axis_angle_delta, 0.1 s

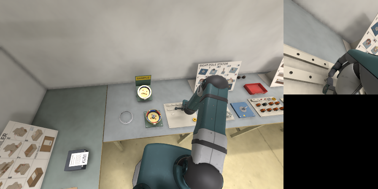R 593 -50 826, 7 -1 -100, 99 -12 7, 0, tips 17 36 106, 19 54 108, 7 44 65. Base. Head 14 55. Camera 10 190 1758, 56 14 -82, 24 -97 0

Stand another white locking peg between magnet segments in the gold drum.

position: 0.0 0.0 0.5; thumb: 0.1 0.5 -0.2; index: 0.1 -0.6 -0.3; middle: 0.0 0.0 -0.2
base: 0.0 0.0 0.0
